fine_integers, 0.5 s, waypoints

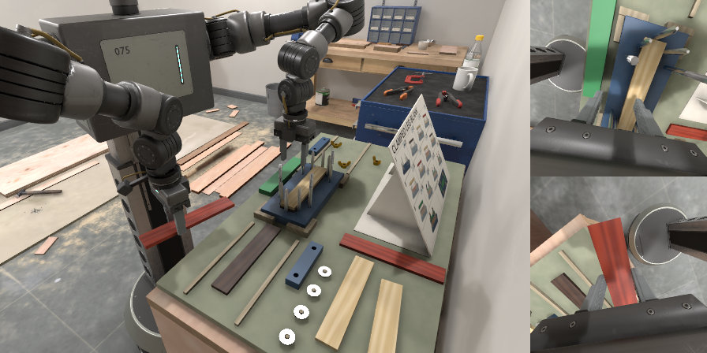R 355 -119 107, 0 1 -100, -100 8 0, 44. L 381 270 140, 0 0 -100, 96 26 0, 55. Base. Camera 918 -343 600, -62 57 -54, 69 73 -2
35529,-11872,10689,-21318,23031,71,4417,38134,26976,13959,-19065,-24958,-51,5513,0,0,0

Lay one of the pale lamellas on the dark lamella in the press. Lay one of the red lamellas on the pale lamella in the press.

35279,-11934,10858,-21099,23282,64,3422,38154,27016,13915,-18960,-25028,-2,5513,25,0,3
